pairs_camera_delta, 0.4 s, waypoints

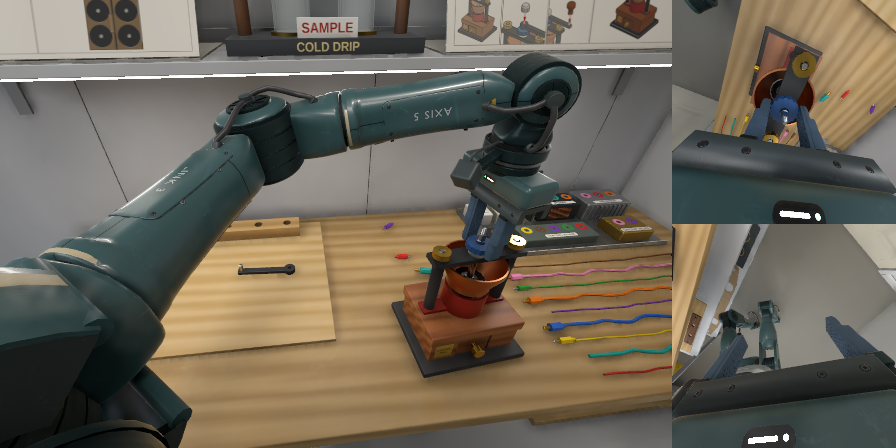R 394 166 66, 0 81 58, 82 33 -46, 110. L 210 25 461, 0 80 60, -35 -56 75, 37. Base. Head 35 35. Camera 1254, 0 -82 -58

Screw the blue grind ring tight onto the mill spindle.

R: position x=+0 y=+0 z=+0 | L: position x=+0 y=+0 z=+0 rotation rx=-0.1 ry=-20.3 rz=-14.1 grip=+23 | base forward=+0 left=+0 turn_left=+0.0 | head pan=-0.1 tilt=+0.0
